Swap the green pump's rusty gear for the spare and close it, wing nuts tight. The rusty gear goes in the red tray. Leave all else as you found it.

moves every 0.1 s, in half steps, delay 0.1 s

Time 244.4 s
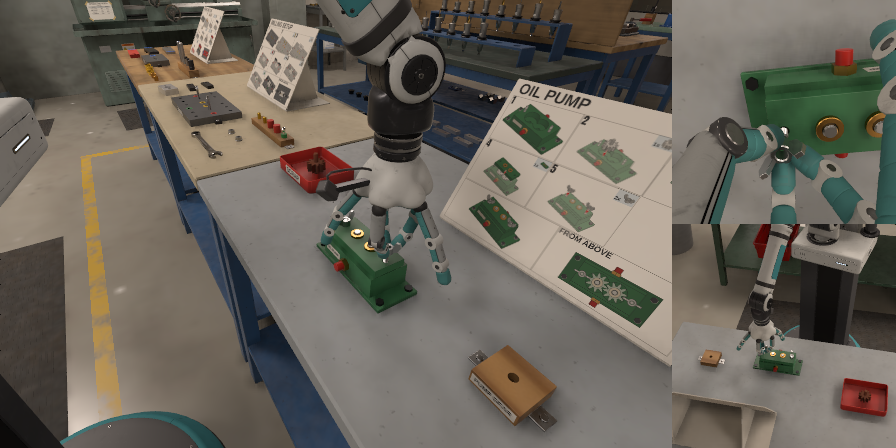C535 R516584361500600500549500587012t500486647i589471645m508511646r491512647l406469643e442449341

hold
R496502498498500501500
R494504499497500499500
R494506499497500499500
R496506498
R496508498
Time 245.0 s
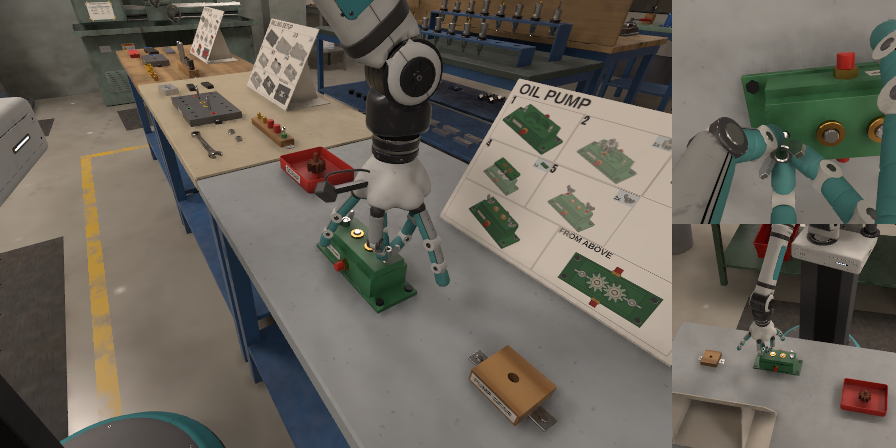C535 R515585361500600498549501587012t500486647i589471645m508511646r491512647l406469643e442449341

R497508499
R499506498
R499506498
R498506497
hold
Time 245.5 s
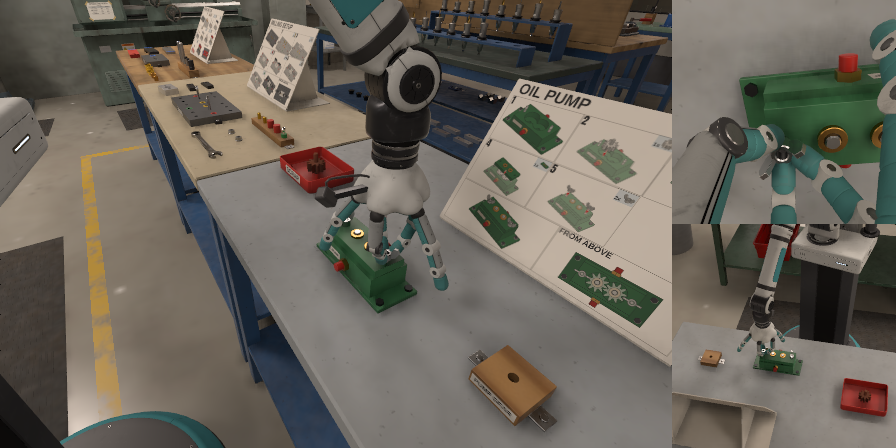C535 R515587361500600498549501587012t500486647i589471645m508511646r491512647l406469643e443450342

hold
Rt500507497m497497498r502494497
R498498497t500502499m499499499r501498499
Rt500499500m501500500r500501500
hold
Rt500499500m501500500r499500500
R497500499t500499500m500501500r499500500
R498500504t500497499m501502499r498502499
R501500509503500501500t500493499i508497496m504505499r495506499l494498496
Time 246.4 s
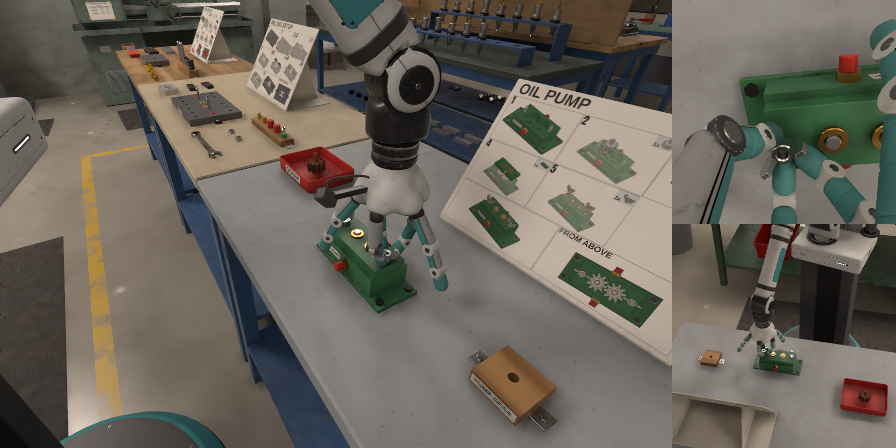C535 R515587361500600498549501587016t500484647i589471645m509513647r490514647l406469643e443450342

R502498511t500490500i513496492m506508500r494508500l489497493
R501496513503500501500t500488500i517494489m507510501r493509501l486496490
R496496524t500491500i515495489r496506501l488496490
R490500534t500496500i511496491r498503500l492497493
R500500538i507498494l493498493
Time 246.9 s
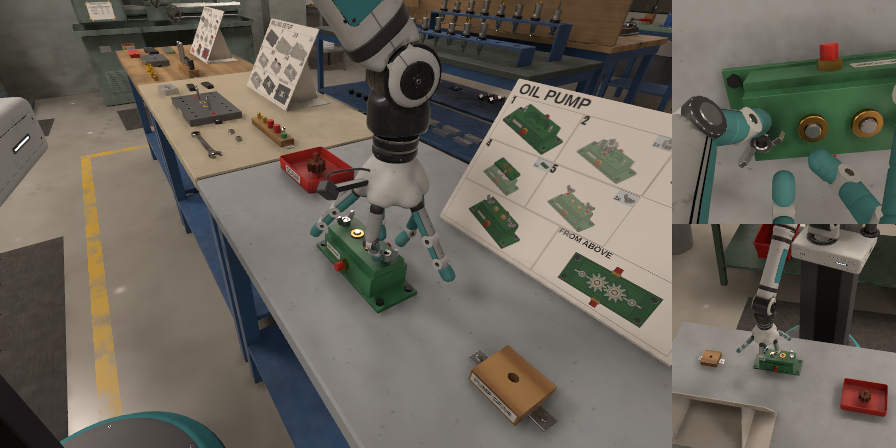C535 R515586367500600500549500587041t500470647i607465634m516522647r483523647l394465635e443451343

R515500535l493498494
R530500522l496499496
R538500505t500504498l496499496
R536500482t500505498l497499497
R528498466t500505498
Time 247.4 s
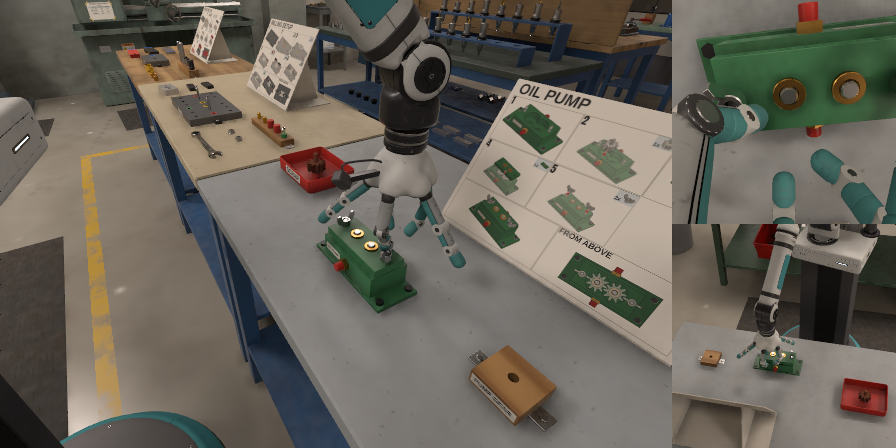C535 R521586372499600500549501587044t500469647i612464630m517524647r483523647l389464631e446455347

R513498457t500504499
R499498453
R478500460t500497501
R463502474t500495502
R457502496t500494503
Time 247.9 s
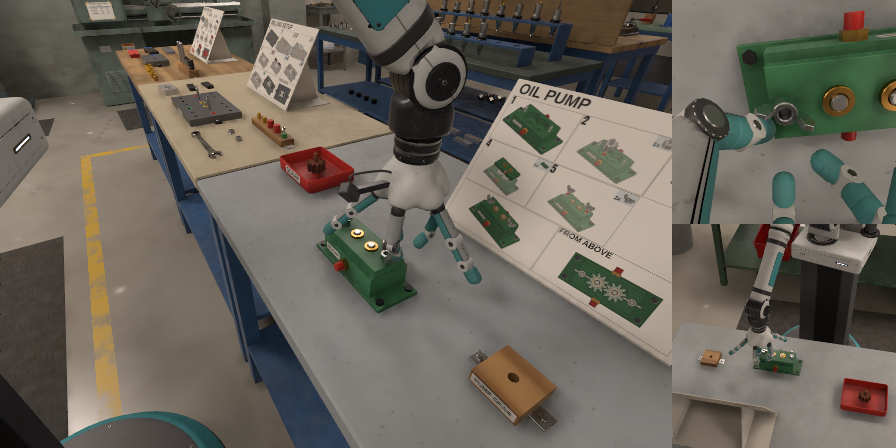C535 R521586363500600500549500587039t500476644i612464630m517524647r483523647l388464630e446454342

R460500515t500494502
R472500531t500495502
R486500539t500497501
R505500539
R522500531t500502499
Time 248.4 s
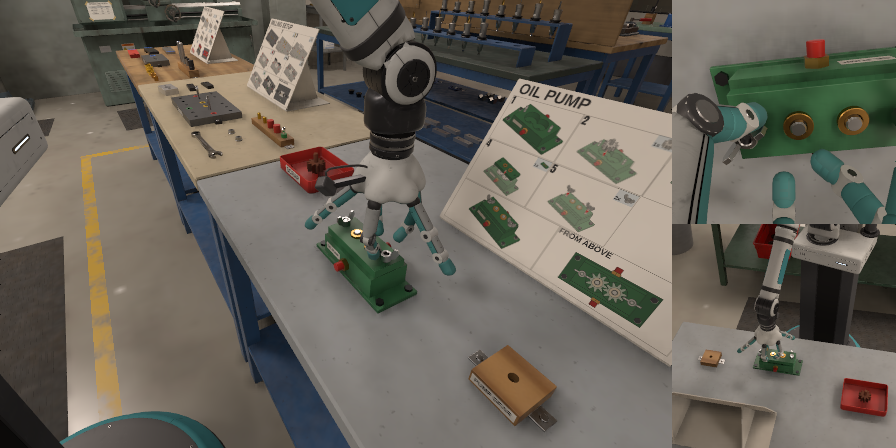C535 R515586369500600500549500587045t500466648i612464630m517524647r483523647l388464630e443451345

R534500514t500504499
R538500497t500506498
R535498476t500507498
R524500459
R508498453t500504499
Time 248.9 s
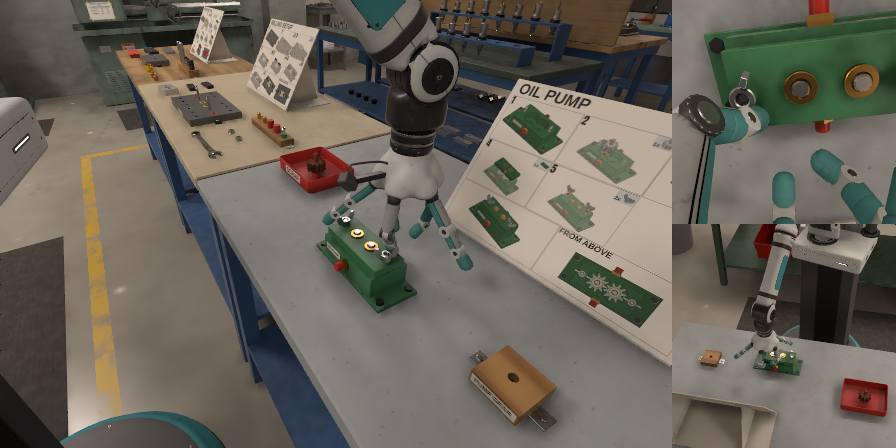C535 R522586370499600500549501587042t500471647i612464630m517524647r483524647l388464630e447456346

R491500454
R472500466t500497501
R459500483t500495501
R458500505t500494502
R464502522t500495502
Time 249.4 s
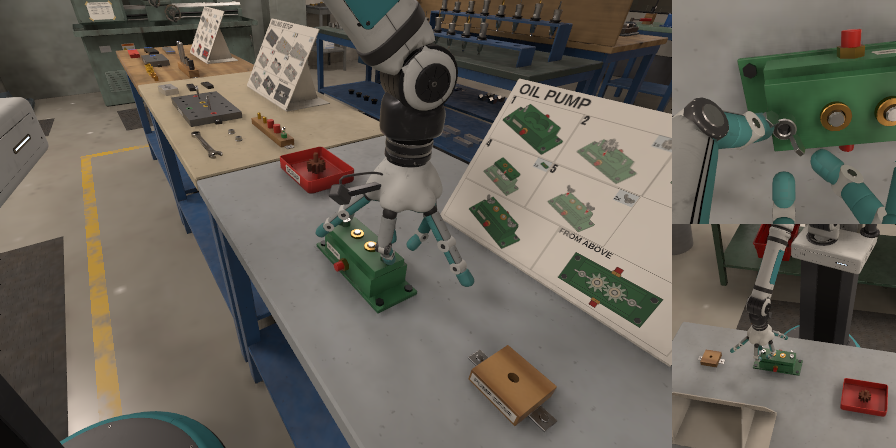C535 R518586363500600500549500587040t500474645i612464630m517524647r483524647l388464630e445452342

R480500536t500496502
R495500541t500498500
R511500538
R527500525t500503499
R536500506t500505498
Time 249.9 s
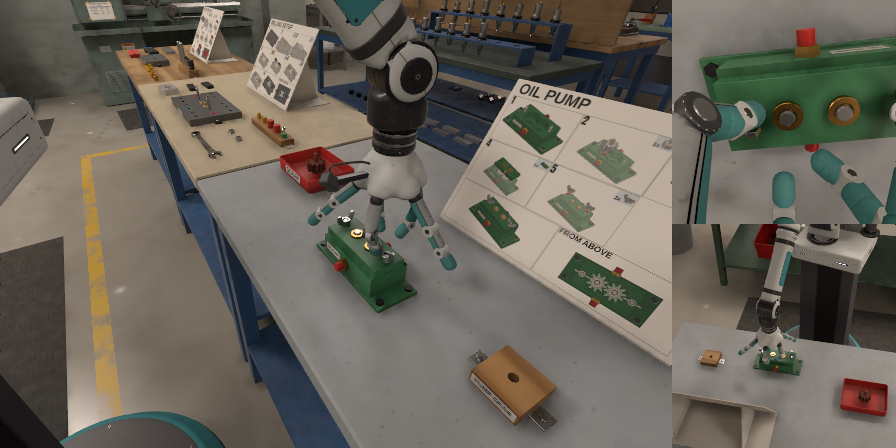C535 R517586372500600500549500587046t500465648i612464630m517524647r483524647l388464630e444452346

R538500489t500507498
R535498469t500507498
R520500457
R501498452
R479500459t500498501
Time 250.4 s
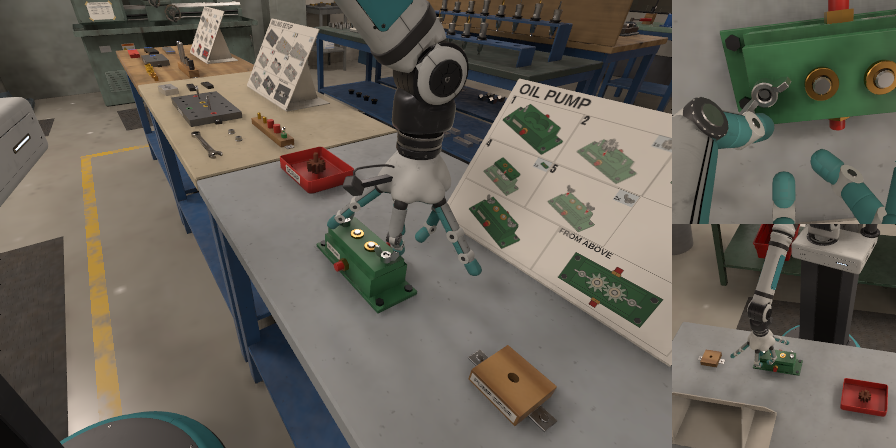C535 R524586367499600500549500587039t500475645i612464630m517524647r483524647l388464630e447456345

R465500474t500496502
R458500493t500495502
R461500512t500494502
R468500529t500494502
R485500540
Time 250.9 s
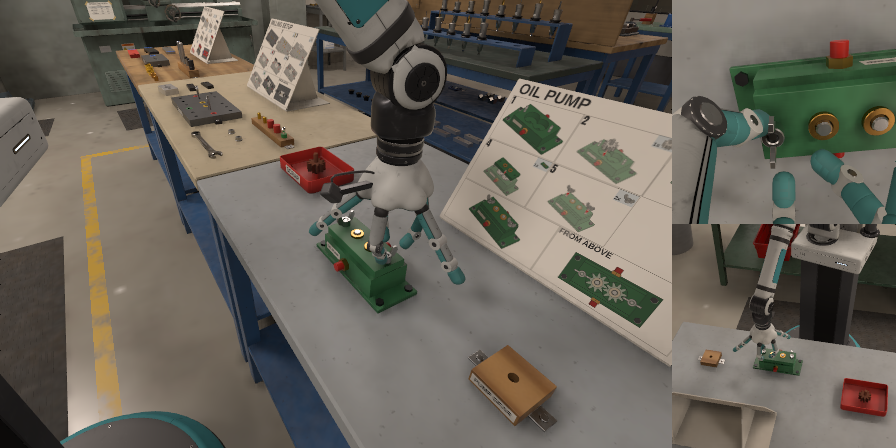C535 R516586365500600500549500587043t500471647i612464630m517524647r483524647l388464630e444451343

R502500541
R520500532
R532500518t500504499
R537500499t500506498
R538500481t500507498
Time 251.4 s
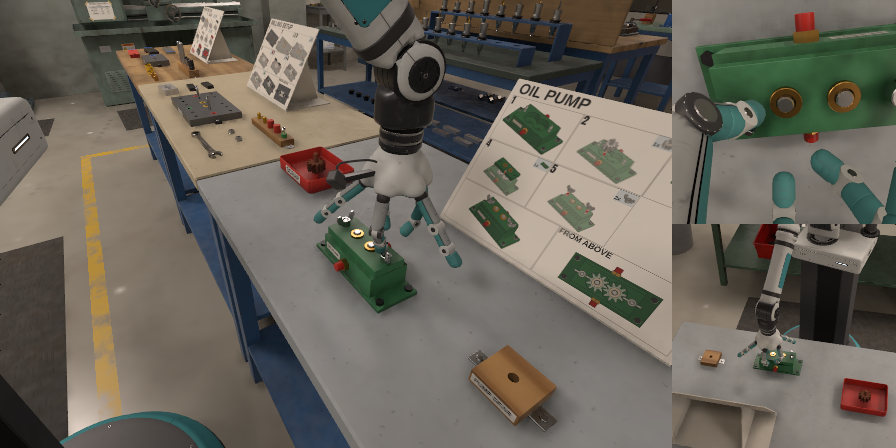C535 R519586373499600500549501587046t500465648i612464630m517524647r483524647l388464630e445454347

R529498463t500505498
R511498453
R491500454
R475500464
R461500482t500496502
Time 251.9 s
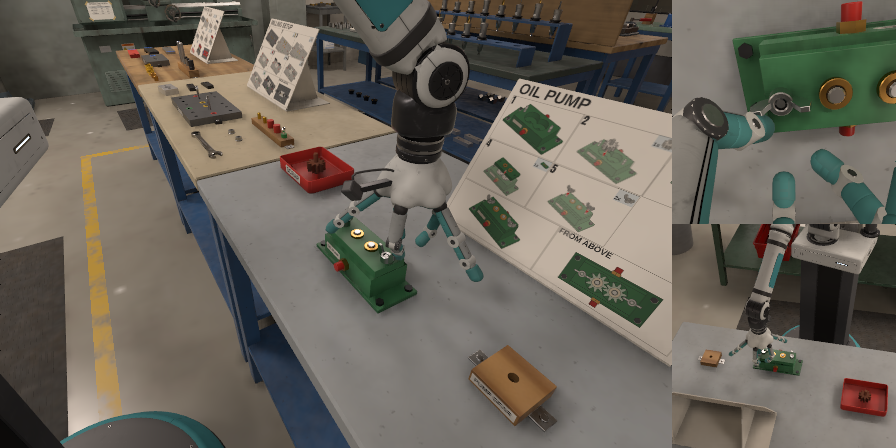C535 R523586364500600500549500587039t500475645i612464630m517524647r483524647l388464630e447455343

R457500498t500495502
R462500519t500494502
R475500532t500495502
R492502536t500497501
R507502534
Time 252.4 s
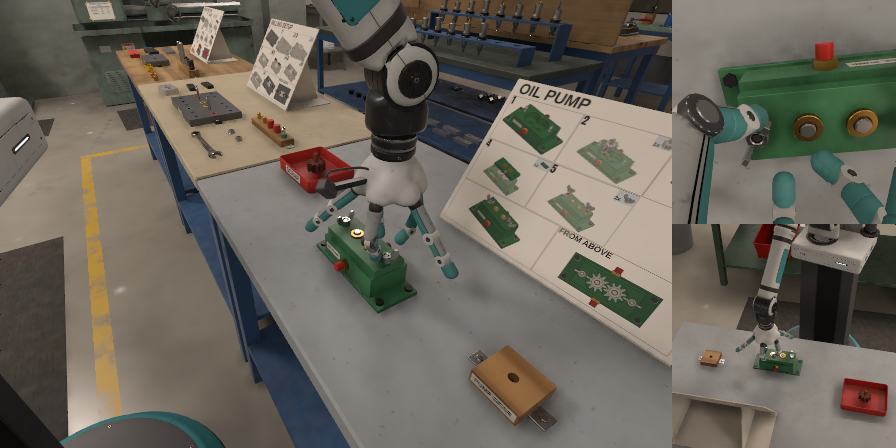C535 R515586367500600500549500587045t500467648i612464630m517524647r483524647l388464630e443451344

R517500524t500502499
R525498513t500505499
R526500505t500507498
R529498498t500509497
R527498495t500511497
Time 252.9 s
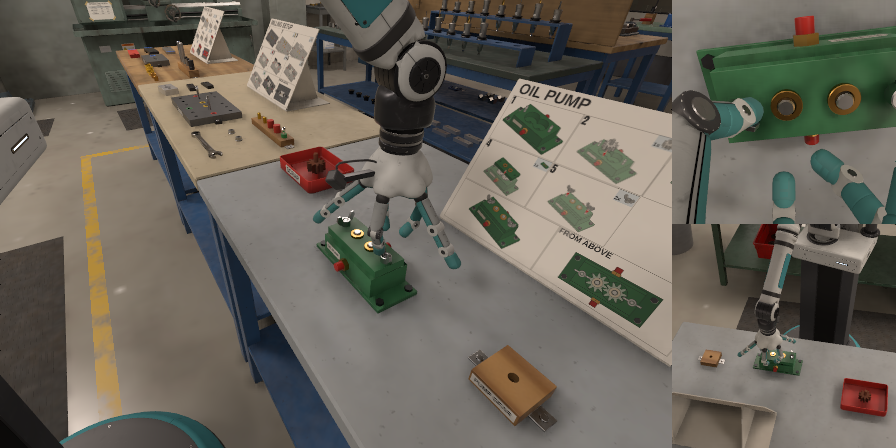C535 R518586372498600499550501587048t500462649i612464630m517524647r483524647l388464630e445454347

Rt500513496
Rt500515496
Rt500517495
Rt500518494
R518498496t500519494
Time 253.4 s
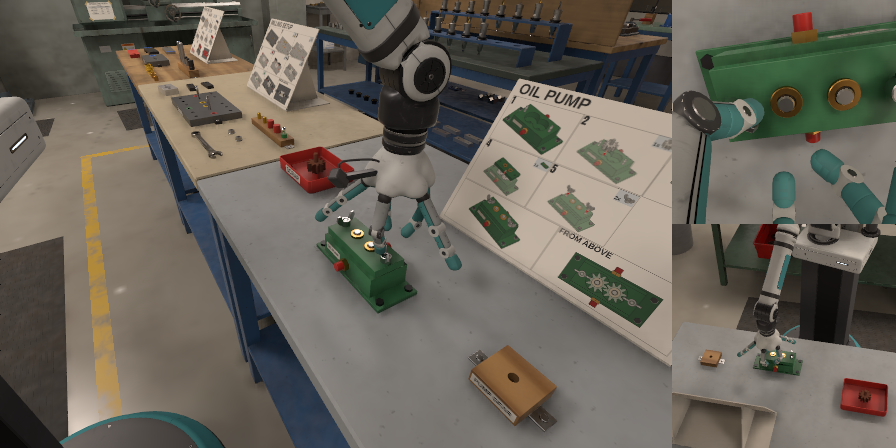C535 R519586372497600499552502586047t500464649i612464630m517524647r483524647l388464630e446456347

R506498499t500519493
R496496500t500520493
R486494499t500519492
R482482497t500517493
R489458497
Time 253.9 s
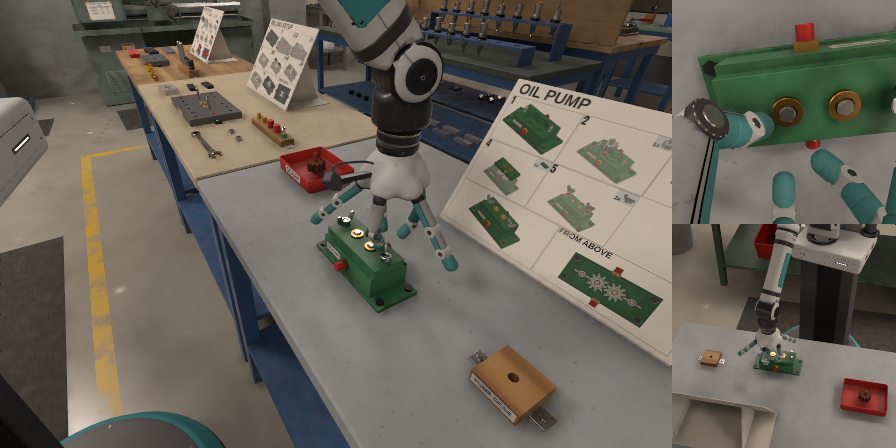C535 R516586371499600500550501586038t500478644i612464630m517524647r483524647l388464630e445453346

R491436494t500499500
R486422490t500489505
R475422478t500487505
R453438458t500486504m503503499r498503500
R438458445t500488502m505506500r496506500
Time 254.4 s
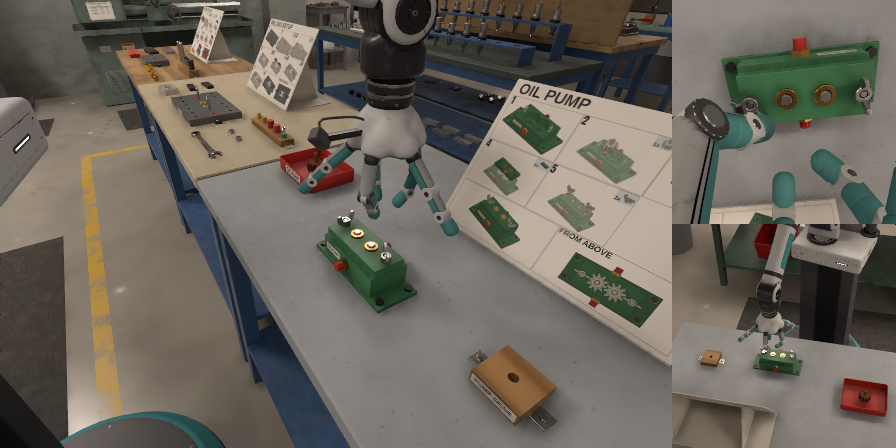C535 R512569369500600500549500587040t500474645i612464630m517524647r483524647l388464630e435442343

R440478448t500488501m506509500r494509500
R454494460t500491500m505507500
R476500480
Rr498502500
R499500498m501501500
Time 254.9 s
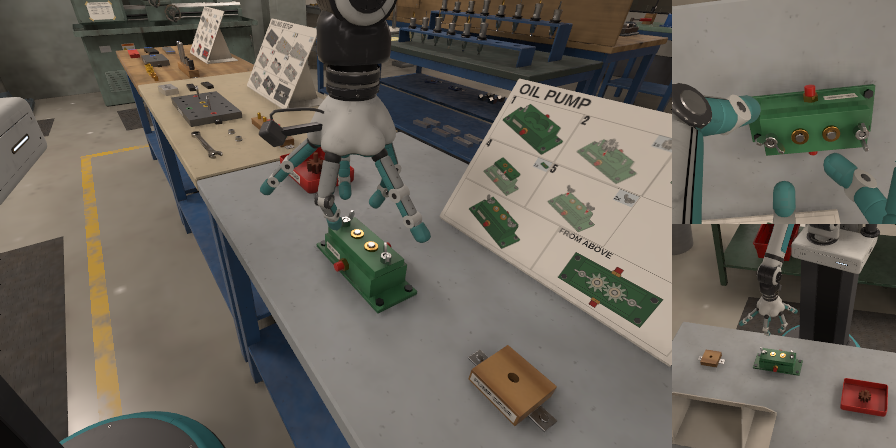C535 R501564359500600500549500587064t500460646i612464630m523532647r477532647l388464630e425433337

hold
hold
hold
hold
hold
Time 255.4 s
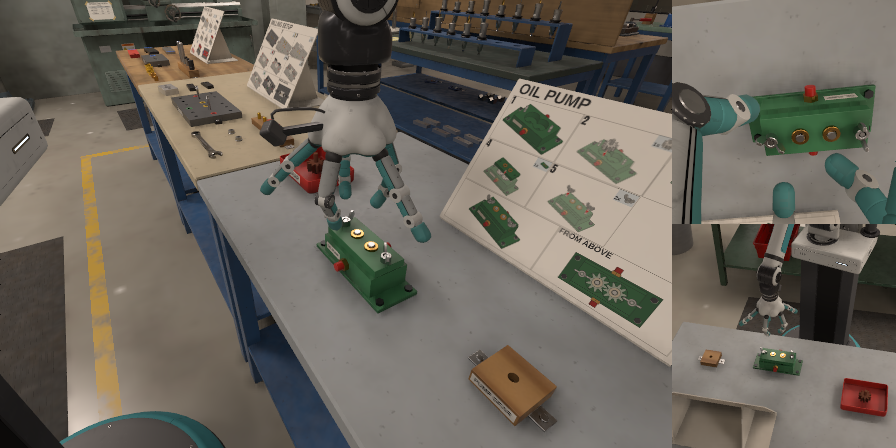C535 R501564359500600500549500587065t500459646i612464630m524533647r476533647l388464630e425433337

hold
hold
hold
hold
hold
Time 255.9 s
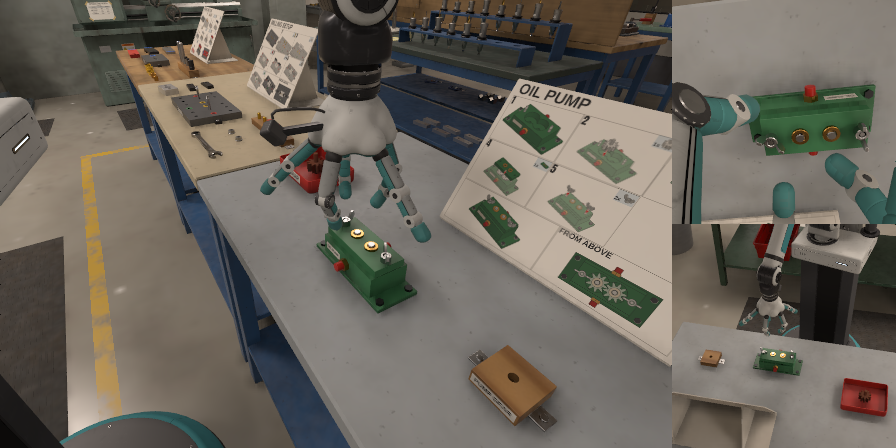C535 R501564359500600500549500587065t500459646i612464630m524533647r476533647l388464630e425433337

done
